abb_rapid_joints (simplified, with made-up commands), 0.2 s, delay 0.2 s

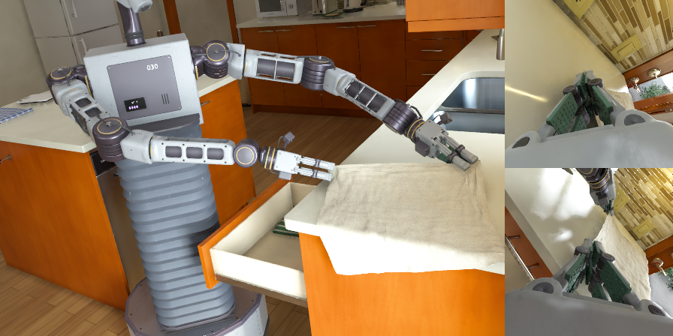R joints 69 -19 -92 52 -119 10 -13, 565 464 954, 31 89 -32, 91 -18 37, 2. L joints 37 72 -43 65 34 -15 114, 711 796 962, 85 38 -36, 46 -23 86, 2. Torso joints 345. Camera 1808 94 1546, -91 12 -39, 19 97 -14
T_ROB_R: MoveAbsJ [68.6,-19.0,-91.8,51.7,-119.2,10.3,-13.1], v10, fine, tool0;
T_ROB_R: g_MoveTo 1.6;
T_ROB_L: MoveAbsJ [36.5,72.3,-43.2,64.5,34.4,-14.5,114.5], v10, fine, tool0;
T_ROB_L: g_MoveTo 1.6;
Set_torso [345.2];

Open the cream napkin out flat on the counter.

T_ROB_R: MoveAbsJ [63.2,-20.4,-86.9,53.0,-131.4,12.9,-10.2], v150, fine, tool0;
T_ROB_R: g_MoveTo 0.0;
T_ROB_L: MoveAbsJ [32.3,75.9,-42.6,65.2,36.9,-10.0,116.0], v100, fine, tool0;
T_ROB_L: g_MoveTo 0.0;
